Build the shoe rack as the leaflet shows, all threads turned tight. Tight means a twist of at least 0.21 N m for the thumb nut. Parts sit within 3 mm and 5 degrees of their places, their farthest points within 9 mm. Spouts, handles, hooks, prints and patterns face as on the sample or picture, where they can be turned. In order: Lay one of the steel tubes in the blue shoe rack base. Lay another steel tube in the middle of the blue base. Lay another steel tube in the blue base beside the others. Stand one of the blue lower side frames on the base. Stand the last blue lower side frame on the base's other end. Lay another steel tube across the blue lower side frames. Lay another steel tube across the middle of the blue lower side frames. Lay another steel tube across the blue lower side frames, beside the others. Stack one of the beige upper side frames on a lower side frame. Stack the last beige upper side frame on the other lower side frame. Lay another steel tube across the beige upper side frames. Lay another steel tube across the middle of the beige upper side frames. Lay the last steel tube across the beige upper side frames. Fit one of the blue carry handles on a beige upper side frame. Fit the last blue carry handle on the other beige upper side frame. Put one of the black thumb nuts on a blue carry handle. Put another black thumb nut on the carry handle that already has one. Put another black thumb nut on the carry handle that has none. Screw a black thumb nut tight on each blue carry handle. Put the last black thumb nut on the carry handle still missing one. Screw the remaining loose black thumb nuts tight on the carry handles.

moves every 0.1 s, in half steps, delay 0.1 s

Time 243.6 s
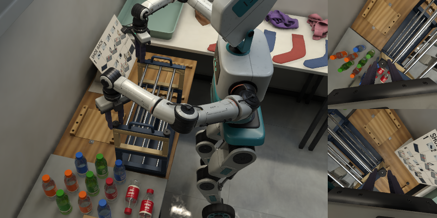C548 R488782579500600500436500577038e540719634 L467782474500600500570500572038e532724437

R500502500500396500500 L500500500500396500500
R500500500500396500500 L499500501500396500500
R500500500500396500500 L500500500499396501500
R500500500500396500500e497508500 L500500500499398501500
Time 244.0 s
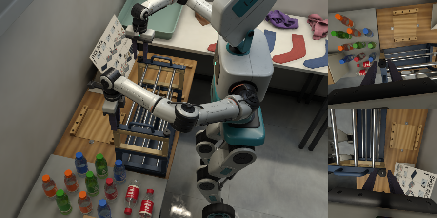C548 R488782579500600500400500509038e538723635 L467782474500600500498500600038e532723437

R501500501500398500500 L500500500500398500500e501488504
R500498500500398500500 L500500500500396500500
R500500500500396500500 L500500500500396500500
R500502500500396500500 L500500500500396500500
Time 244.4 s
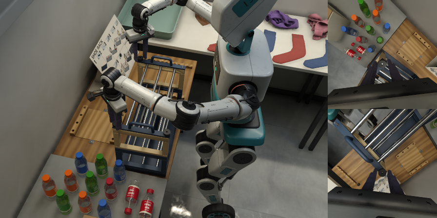C548 R488782579500600500430500429038e538725635 L467782474500600500422500563038e533721438

R500500500500396500500 L500500500500396500500
R500500500500396500500e499506499 L500500500500396500500e504486504
R500500500500396500500 L500500500500396500500
R500500500500396500500 L500498500500396500500
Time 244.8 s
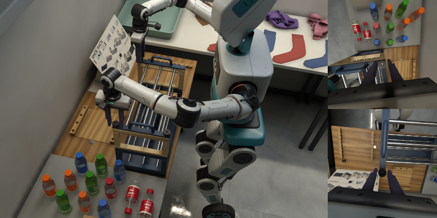C548 R488782580500600500491500400038e537727635 L467782474500600500400500498038e533719439

R500500500500404500500 L500500500500404500500
R500502500500440500500 L500500500500440500500
hold
R500500500501496501500
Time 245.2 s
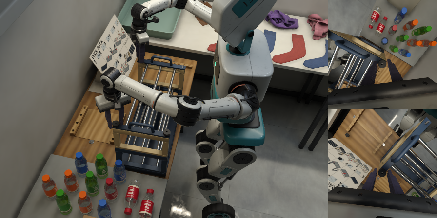C548 R488782580501600500536499407038e537729635 L467782474500600500411500454038e534718439

L500500500500500500500
hold
hold
R500500500499502499462 L500502500500500500461
hold
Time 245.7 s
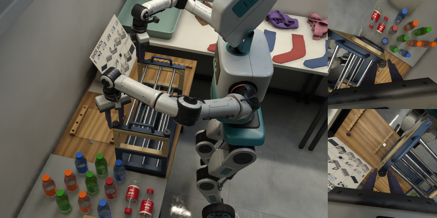C548 R488782580500600500537500407038e537729635 L467782474500600500411500454038e534718439

R500500500500500500500
hold
hold
hold
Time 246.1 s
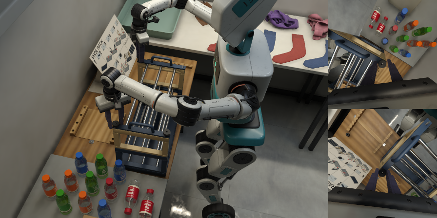C548 R488782580500600500537499407028e537729635 L467782474500600500411500454038e534718439

hold
hold
R500500500500508500500 L500498500500508500500
R500500500500544500500 L500498500500542500500
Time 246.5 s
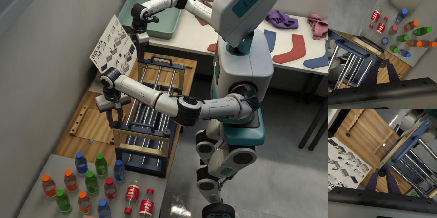C548 R488782580500600500536499407028e537729635 L467782474500600500411500454028e534718439

R500500500500586500500e503488500 L500498500500580500500
R500500500500604500500 L500498500500598500500
R500500500500606500500 L500498500500602500500
R500500500500608500500 L500498500500602500500
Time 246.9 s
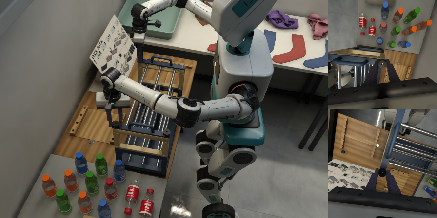C548 R488782580500600500474500403028e537727635 L467782474500600500401500512028e533720438

R500500500501608499500e503486497 L500498500500602500500
R500500500501608499500 L500498500500602500500
R500500500500608500500 L500498500500602500500
R500500500500608500500e506484500 L500498500499602499500e498504504
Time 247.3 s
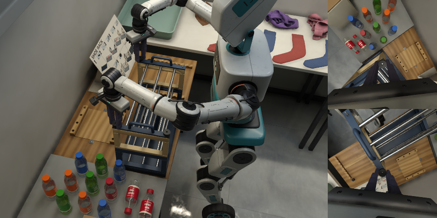C548 R488782579500600500412500452028e538724635 L467782474500600500437499578028e533722437

R500500500500608500500 L500498500499600499500
R500500500500608500500 L500498500500600500500
R500500500500606500500 L500498500500602500500
R500500500500606500500 L500498500500602500500
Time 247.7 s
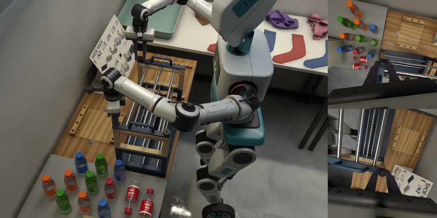C548 R488782579500600500405500531028e539722635 L467782474500600500508500600028e532724437

R500500500500608500500e504482496 L500498500500602500500
R500498500501608499500 L500498500500602500500
R500498500499608499500 L500498500500602500500
R500500500500608500500 L499500501500602500500e500498503
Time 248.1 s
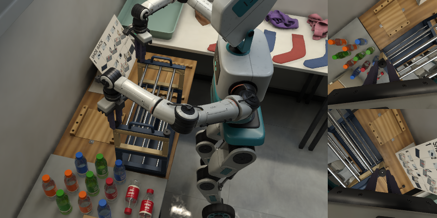C548 R488782580500600500467500594027e540718634 L467782474500600500581500558029e532726437

R500500500500608500500 L500500500500602500500
R500500500500608500500e506480495 L500498500500602500500
R500500500500608500500 L500498500500602500500
R500500500500610500500 L500498500500604500500
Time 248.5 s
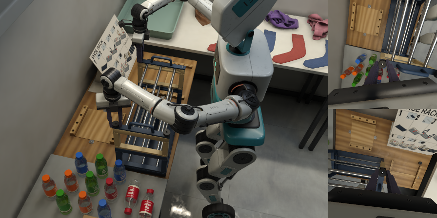C548 R488782580500600500535500594027e541715633 L467782474500600500600500496027e532726437

R500500500500612500500 L500498500500606500500
R500500500500612500500 L500500500500608500500
R500498500500604500500e508478491 L500500500500600500500
R500498500500566500500 L500500500500562500500
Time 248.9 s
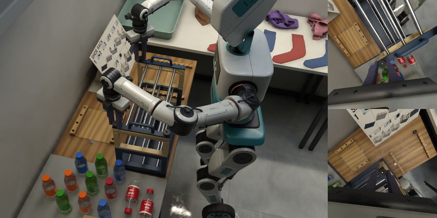C548 R488782579500600500592500540029e542711632 L467782474500600501570500428029e531728436

R500498500500524500500 L500500500500524500500
hold
R500500500500502500500
hold
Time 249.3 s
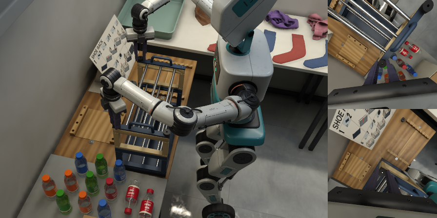C548 R488782580500600500598500522027e543710632 L467782474500600500555500416027e531728437

R500500500500506500500 L503500500500504500500
R500500500500530500500 L501500499500526500500
R500500500500550500500 L500500500500546500500
R500500500501540499500 L500500500500538500500
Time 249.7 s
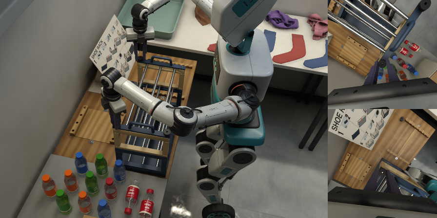C548 R488782579500600500600500509028e543709631 L467782474500600500544500410027e531728436

hold
R500498500500506500500
hold
hold
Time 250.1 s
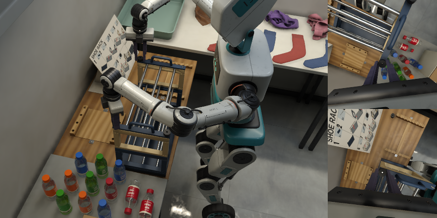C548 R488782579500600500600500497028e543709631 L467782474500600500534500406028e531728436

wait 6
R500498497500502500510 L500500500500502500510
hold
hold
R500498500
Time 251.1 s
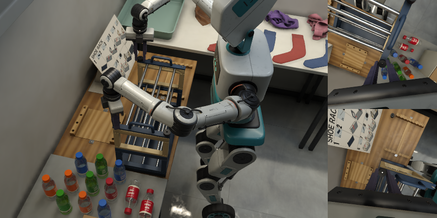C548 R488782579500600500600500496038e543709630 L467782474500600500533500406038e531728436

R501500501500494500500 L500500500500494500500
R500498500500456500500 L500498500500458500500
R500498500500414500500 L500496500500420500500
R500496500500394500500 L500496500500404500500e504486502
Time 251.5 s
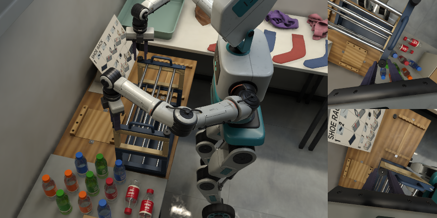C548 R488781579500600500598500519038e542711631 L467782474500600500553500415038e531728436

R500496500500392500500 L500496500500400500500
R500496500500392500500e497512505 L500494500500400500500
R500494500500400500500 L500494500500400500500
R500480500500436500500 L500494500500398500500
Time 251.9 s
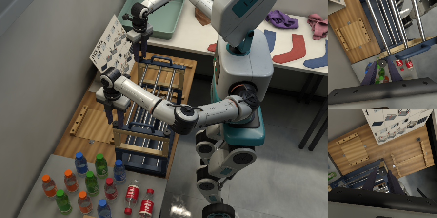C548 R488781579500600500554500584038e541714632 L467781474500600500597500474038e532726437

R501468507500476500504 L500496500500398500500
R504466537500490500500 L500496500500400500500
R509478570500488500500 L500496500500400500500
R511516584500486500500 L501496501500398500500
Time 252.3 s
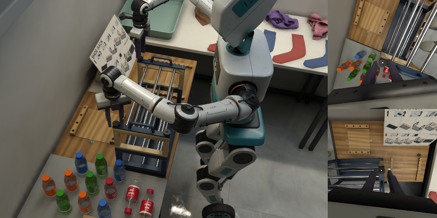C548 R489774585500600500534500594041e545713637 L467780474500600500588500548038e532724437

R509552586500484500500 L500496500500398500500
R509570583500484500500 L499496499500400500500e503486503
R510574580500484500500 L500496500500400500500
R510576580500484500500 L500494500500400500500
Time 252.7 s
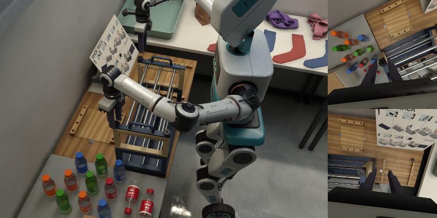C548 R491786603500600500522500598042e552722650 L467779474500600500530500595038e532722438

R510576580500484500500e534534542 L500494500500398500500
R510576580500484500500 L500496500500398500500
R510572580500484500500 L500496500500400500500
R510574580501484499500 L500496500500400500500
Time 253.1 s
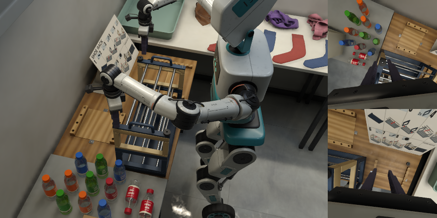C548 R493802621500600499510501600042e559730659 L467778474500600500455500589038e533721438

R510574580500484500500 L500496500500400500500e503484506
R510574580501484501500 L500496500500400500500
R510574580501484501500 L500492500500406500500
R508574578500484500500 L503482500500440500500
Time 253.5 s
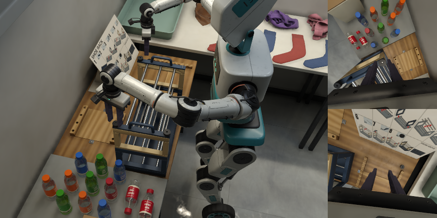C548 R496819638500600500497500600042e565738664 L467777474500600500406500535038e534718439

R510574580500484500500 L509468498499474499500
R510574580501484501500 L520446495499488499500
R510574580501484501500 L533430495500490500500
R510572577500484500500e500520500 L559442488500486500500
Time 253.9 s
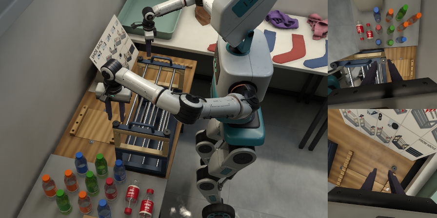C548 R498835656501600500485501599042e568745666 L470768473500600500401500513038e537713438

R510568571500484500500 L583466482501484499500
R506560551501486501500 L597492480501484499500
R504552531501490501500 L603508480500484497500e566504430
R501540516 L605516479500484497500e566508436
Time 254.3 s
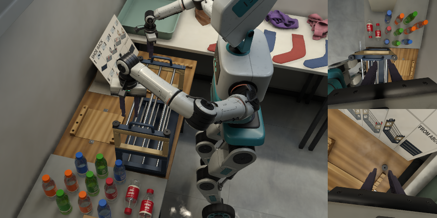C548 R499850669501600499474501597042e566750665 L488762470499600500400499501038e550712424

R498530504 L605518479500486497500
R499516499 L602518479500486497500
L596518481500486497500
L574520487500488497500
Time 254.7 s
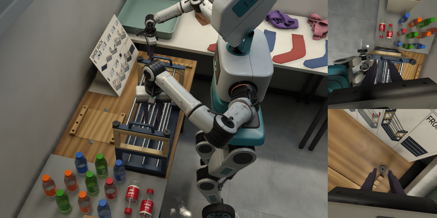C548 R499855670501600500473501596042e565751664 L511766465499600500401499490038e563717412

L550524490500492497500
L527528494500496497500
L510526499
L500516500
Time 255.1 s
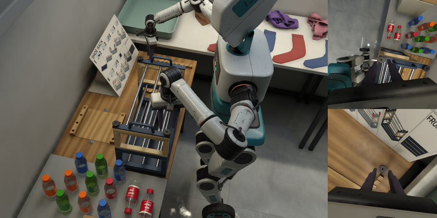C548 R500855670501600500473500596042e565751664 L520771464500600500401500484038e567721408

L500506500
hold
hold
hold
hold
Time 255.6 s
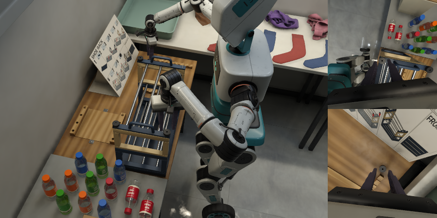C548 R500855670501600500473500596042e565751664 L520772464500600500401500484038e567722408

hold
R500502500
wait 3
R494508500
R490518498501498501500
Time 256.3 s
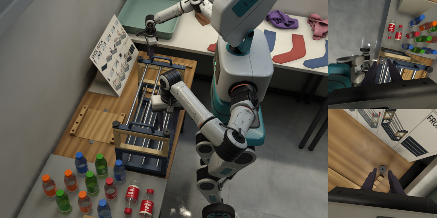C548 R499856670501600500473500596042e564752664 L520772464500600500401500485038e567722408

R493524498
R499526499
R500526500
R500524503
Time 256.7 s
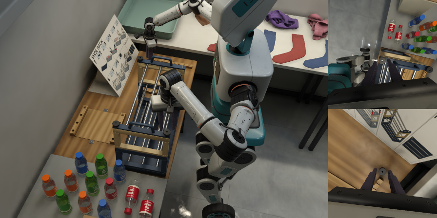C548 R498862670500600500472500596042e562754662 L520772464500600500401500485038e567722408

R500512500
hold
R500500500
R500500500500500500460
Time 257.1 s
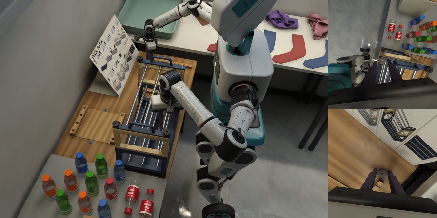C548 R498863670500600500472500596042e561755662 L520772464500600500401500485038e567722408

R500500500500500500460
R500500500500500500460
hold
R500500500500500500465
hold
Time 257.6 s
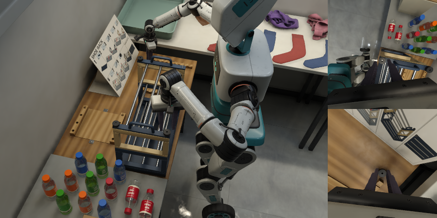C548 R498863670500600500472500596029e561755662 L520772464500600500401500485038e567722408

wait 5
R500484500
R500468500500498500500
R503464495500490500500
R509466489500480500500
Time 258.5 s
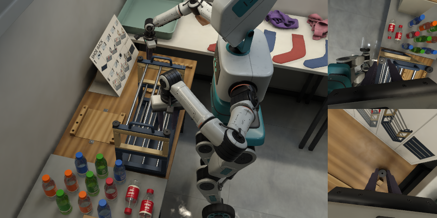C548 R498858670500600500469499595029e563753664 L520772464500600500401500485038e567722408

R517468477499470499500
R522468470499464499500
R522468467500464500500
R523468466500464500500
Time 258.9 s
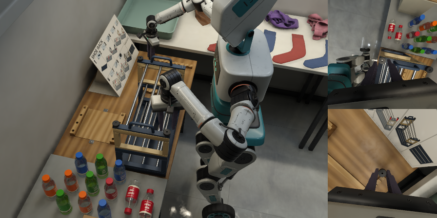C548 R502852665500600500449500586029e570749667 L520772464500600500401501485038e567722408

R523468466499462499500
R525468467499462499500
R525468467499462499500e524484508 Le500500500
R523468466500462500500
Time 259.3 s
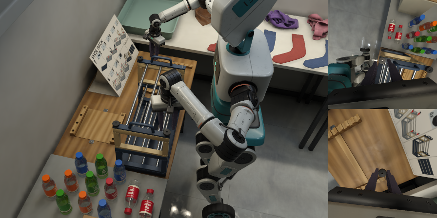C548 R507845657500600500427500568029e576746669 L520772464501600500401501485038e567722408

R523468466500462500500
R523470466499462499500
R523470466500464497500
R522468467500464500500
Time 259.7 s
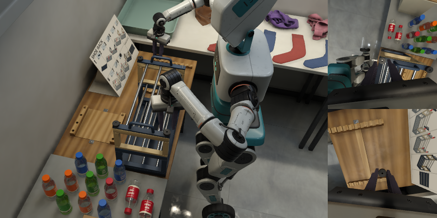C548 R512838650500600500410500544029e581745671 L520772464500600500401501485038e567722408

R522468467500462500500
R525468467499462499500
R525468467499462499500
R523468466499464499500
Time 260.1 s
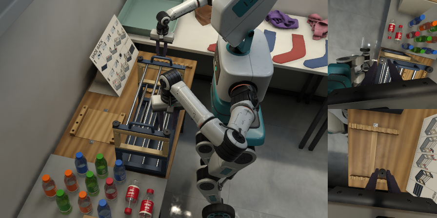C548 R517830643499600500401499517029e585744672 L520772464500600500401501485038e567722408

R523468466501464499500
R523468466500462500500
R522468467499462499500
R522468467499462499500
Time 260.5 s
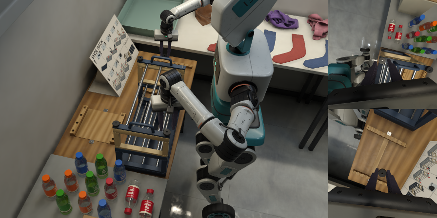C548 R522823635499600500401499488029e587744672 L520772464500600500401501485038e567722408

R520468466500462500500
R520470466500464500500
R519468464500464497500
R518468463500462497500
